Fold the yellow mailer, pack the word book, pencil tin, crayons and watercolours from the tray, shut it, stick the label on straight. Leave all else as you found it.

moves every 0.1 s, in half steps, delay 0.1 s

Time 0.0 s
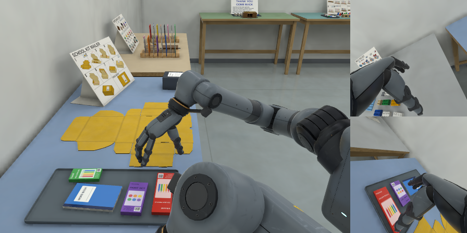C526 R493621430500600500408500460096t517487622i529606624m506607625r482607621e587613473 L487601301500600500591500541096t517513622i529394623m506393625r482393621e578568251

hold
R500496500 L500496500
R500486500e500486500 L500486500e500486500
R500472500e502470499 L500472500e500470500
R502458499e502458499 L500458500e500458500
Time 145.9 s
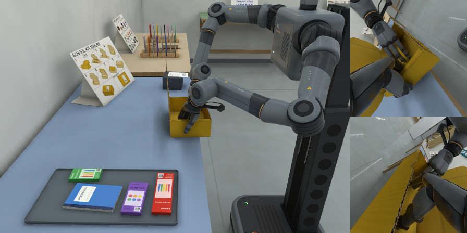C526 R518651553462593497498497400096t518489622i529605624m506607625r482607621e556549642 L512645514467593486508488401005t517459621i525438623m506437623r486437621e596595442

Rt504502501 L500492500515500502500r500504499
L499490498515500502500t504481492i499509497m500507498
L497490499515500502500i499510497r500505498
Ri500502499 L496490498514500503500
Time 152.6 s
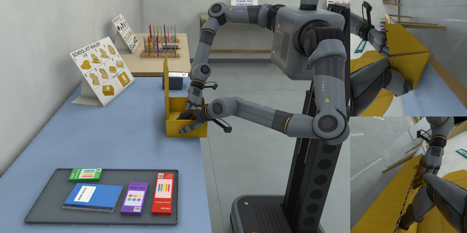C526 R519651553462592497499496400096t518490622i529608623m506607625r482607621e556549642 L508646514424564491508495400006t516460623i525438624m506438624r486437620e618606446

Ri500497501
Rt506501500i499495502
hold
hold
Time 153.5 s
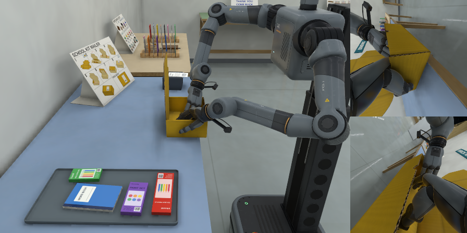C526 R519651552462592497499496400096t518490622i529606623m506607625r482607621e556550642 L508646514424564491508495400006t516460622i525438624m506438624r486437620e618606446

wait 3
Ri500498500
Rt505501500
hold
Ri499495502
Ri499493503 Lt503493498
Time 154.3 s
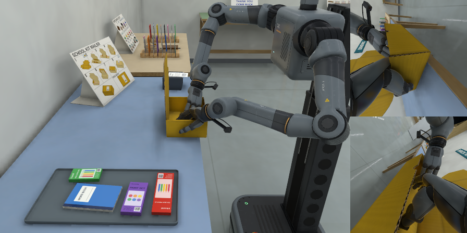C526 R519651552462592497499496400096t518490622i529606623m506607625r482607621e556550642 L508646514424564491508495400006t516460622i525438624m506438624r486437620e618606446

Ri499491503
Ri499493502
hold
Rt504502501
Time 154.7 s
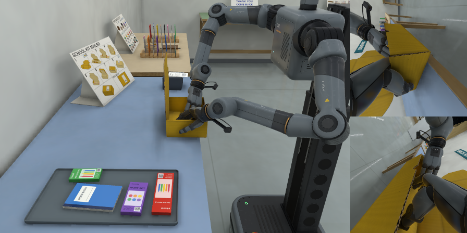C526 R519650552462592496499495400096t518490622i529603624m506607625r482607621e556550643 L508646514424564491508495400006t517460623i525438624m506438624r486437620e618606446

Ri499494501
hold
hold
Ri499492503
Ri499491503
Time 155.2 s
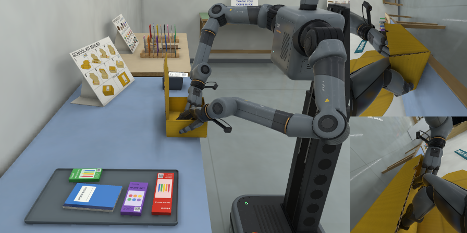C526 R519650552462592496499495400096t517489622i529602624m506607625r482607621e556551643 L508646514424564491508495400006t517460623i525438624m506438624r486437620e618606446

Ri499492502
Ri499494501
Ri500497500
Ri500500499
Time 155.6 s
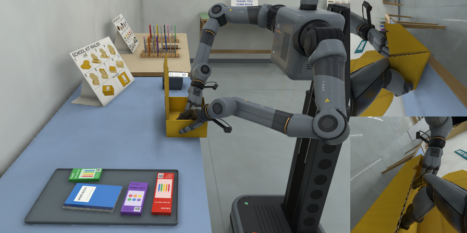C526 R519650552462592496499495400096t517489622i528597626m506607625r482607621e556551643 L508646514424564491508495400006t517460623i525438624m506438624r486437620e618606446

Ri500502499
Ri500504499
Ri501505498
Ri501506498
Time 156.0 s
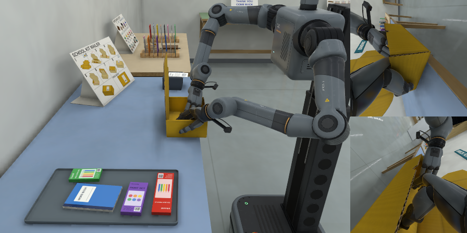C526 R519650552462592496499495400096t517490622i528599626m506607625r482607621e556551643 L508646514424564491508495400006t517460623i525438624m506438624r486437620e618606446

Ri501506498
Ri501507497
Ri501508497
Ri501508497
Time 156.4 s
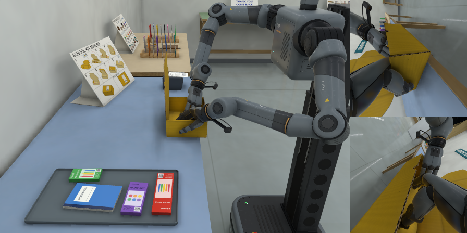C526 R519650553462592497499496400096t517491622i529601625m506607625r482607621e556550642 L508646514424564491508495400006t517460623i525438624m506438624r486437620e618606446

Ri501508497
Ri501507497
Ri501506498
hold
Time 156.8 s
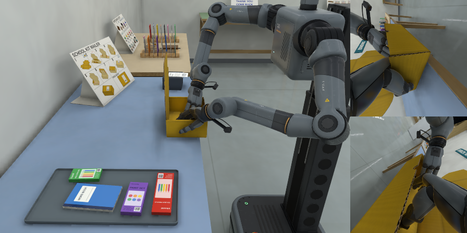C526 R519651553462592497498496400096t517491622i529606623m506607625r482607621e556549642 L508646514424564491508495400006t517460623i525438624m506438624r486437620e618606446

hold
Rt505501500i500498501
Ri500496502
hold
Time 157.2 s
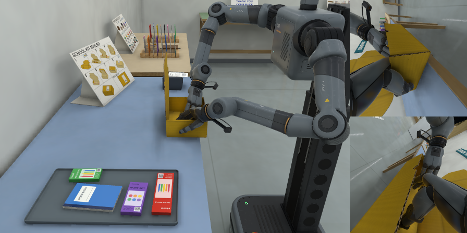C526 R519651553462592497498497400096t517491622i529609622m506607625r482607621e556549642 L508646514424564491508495400006t517460623i525438624m506438624r486437620e618606446

hold
Ri500498501
hold
Ri500498501
hold
hold
Ri500498501 Lt501493498m500506498
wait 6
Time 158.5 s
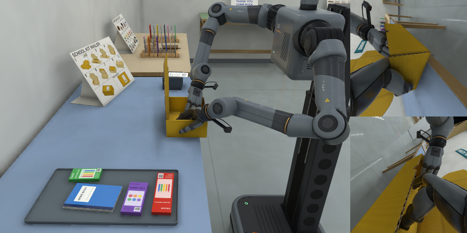C526 R519651552462592497499496400096t517490622i529606624m506607625r482607621e556549642 L508646514424564491508495400006t516460623i525438624m506438624r486437620e618606446

hold
hold
Ri500501500
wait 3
Rt506501501
hold
hold
Ri500499500
hold
hold
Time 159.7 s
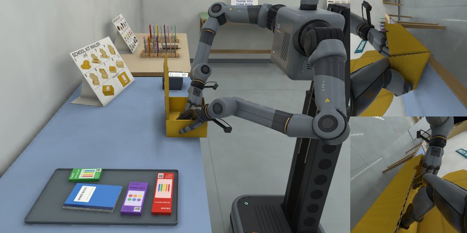C526 R519651552462592497499496400096t517490622i529606623m506607625r482607621e556549642 L508646514424564491508495400006t516460623i525438624m506438624r486437620e618606446

hold
Ri500499501
hold
R499498503496504498500t501512503i499489502m500495500r500495500 Lt503486495i500506498m500508497
R494476506496508498500t500517502i498484502m500489500r501489500 Lt504478490i500511496m500510495r500502499
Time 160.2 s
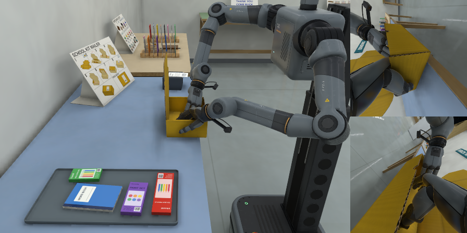C526 R519651552462592497499496400096t517490622i529606623m506607625r482607621e556549642 L508646514424564491508495400006t516460623i525438624m506438624r486437620e618606446

R490448504497510499500m500488500r501489500 Lt504478490r500503499
R493428500498510501500t498509499i499491499m500488500r501490499 Lm500510495
R497420502499508498500t499508499i499492499m500488500r501489500 Lm500510496r500502500
R498414508t499511500i499491500m500488500r501489500
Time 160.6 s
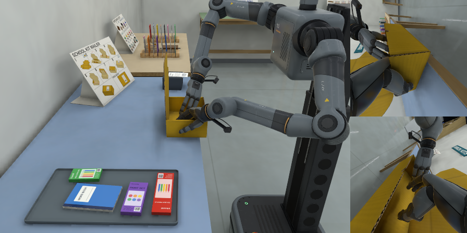C526 R518641554462592498492495400068t517507624i527589625m506594625r483594621e556539642 L508646514424564491508495400004t516459622i525439624m506438623r486437620e618606446

R502420525498508497500t500505500i499489500m500488500r501488500
R509434548496516493500t500503500i500495500m500489500r501489500
R515446571494524490500t500502500i500495500m500495500r500495500
R516458589493528485500m500497500r500496500
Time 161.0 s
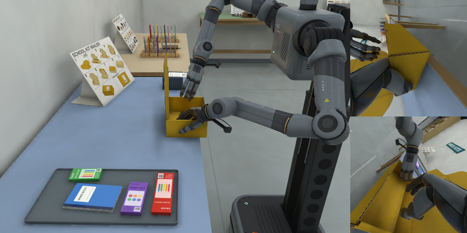C526 R519624560465593499484494401046t517515624i526577625m506578625r485579621e564524647 L508646514424564491508495400004t516459622i525439624m506438624r486437620e618606446

R516464599489532483500t500499500i500499500
R513466606487536483500t501509499i500494499m500496499
R510464610484536482500t500502500i500499500m500499500
R508462609482536483500
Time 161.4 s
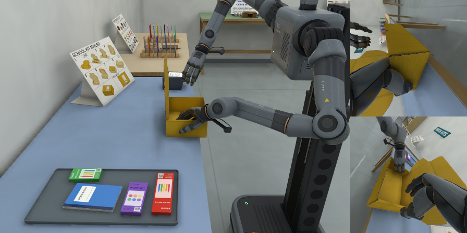C526 R523615581475597499461489409040t517518624i526574625m506575625r485575621e584519662 L508646514424564491508495400004t516459622i525439624m506438624r486437620e618606446

R505462606482538483500
R505464608481538481500i500501500m500501500
R503474586485530484500
R499490543
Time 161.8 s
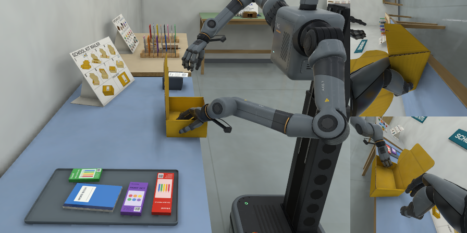C526 R525605603485598490436482425039t517519624i526574625m506575625r485575621e610526674 L508646514424564491508495400004t516459622i525439624m506438624r486437620e618606446

R495500510501504497500
hold
hold
L486518509500500500500
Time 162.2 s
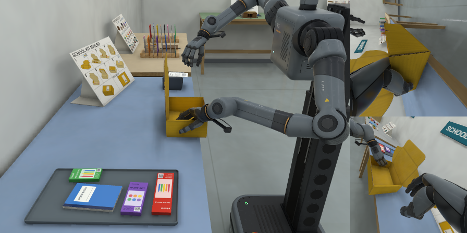C526 R525604609488598488430482430040t517519624i526575625m506575625r485575621e616529676 L508646514424564491508495400004t516459622i525439624m506438624r486437620e618606446

L472518520
L465518527
L467518526499502498500t505478490i500509497r500503499
L480518517
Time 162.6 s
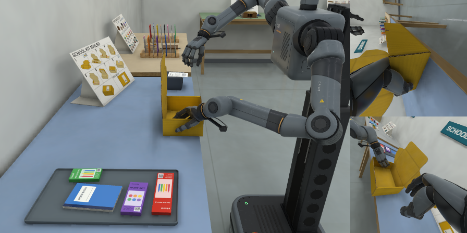C526 R525604609488598488430483430040t517519624i526575625m506575625r485575621e615529676 L504646518424564491507495400004t516459622i525439624m506438624r486437620e613608449

hold
hold
hold
hold
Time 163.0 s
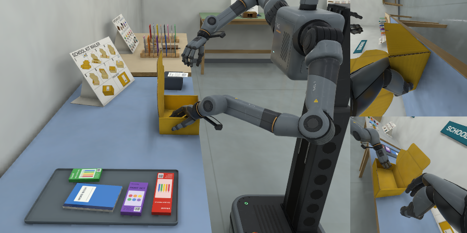C526 R525604609488598488430483430040t517519624i526575625m506575625r485575621e615529676 L501646520424564492506495400004t516459622i525439624m506439623r486438620e610608450

B505500502
B514500504
B524500508
B534500513
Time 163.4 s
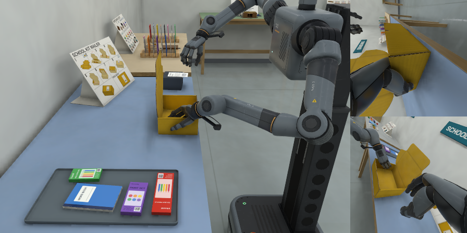C526 R522603608487598488431482430040t517519624i526575625m506575625r485575621e613529676 L498646520424564491507495400004t517459622i525439624m506439624r486438620e608608450

B543501517
B550501519
B557501519
L497518495 B561501519
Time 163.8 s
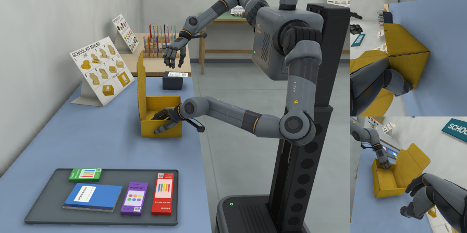C526 R500604602488598487434482427040t517519624i526575625m506575625r485575621e589529674 L480646513424564488512495401004t517459622i525439624m506439623r486438620e594609449

L497518495 B566502521
R493502497 B567502522
B567502521
B568501520
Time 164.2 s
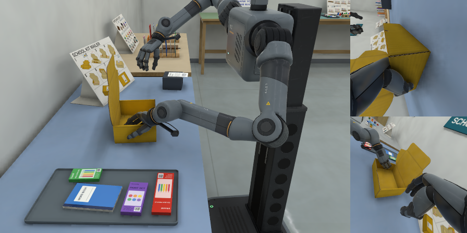C526 R468604592489598486439483423040t517519624i526575625m506575625r485575621e554529670 L454646502425564483518495402004t517459622i525439624m506439623r486438620e573608445

B565501519
B560501519
B555501518
R502500499 B549501516
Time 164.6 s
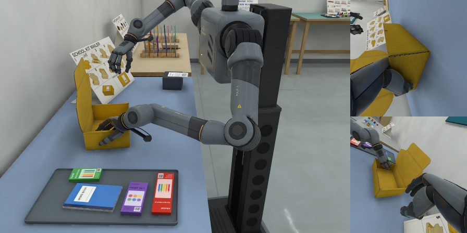C526 R438604581490598486444483419040t517519624i526575625m506575625r485575621e519528664 L429646490426564478524495403004t517459622i525439624m506439623r486438620e551608441

R502500499 B541501512
B532501510
B523500506
Li500508497m500511495r499502499 B513500502
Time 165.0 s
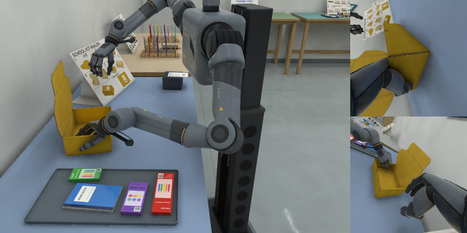C526 R420604573491599486447483417040t517519624i526575625m506575625r485575621e496528658 L415646482427564476528495404004t517459622i525439624m506439623r486438620e538608437

hold
R503498501
hold
hold
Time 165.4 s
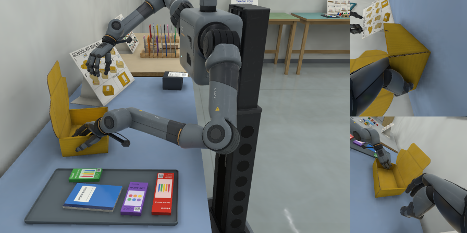C526 R419604573491598485447483417040t517519624i526575625m506575625r485575621e492529657 L413646481427564475528495404004t517459622i525439623m506439623r486438620e535608436

hold
L499502498500500500500
hold
hold
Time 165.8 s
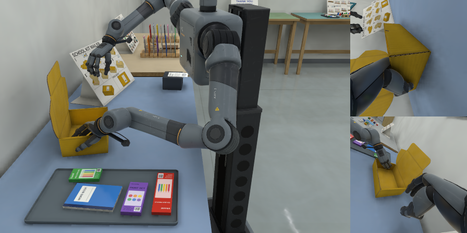C526 R418604573491598485447483417040t517519624i526575625m506575625r485575621e492529657 L413646481427564475528494404004t517459622i525439623m506439623r486438620e535608436

hold
hold
Lt503483493i500506498m500508496r499501500
Lt501494498i500502500m500503499
Lt500501500i500499500m500499500r500499500
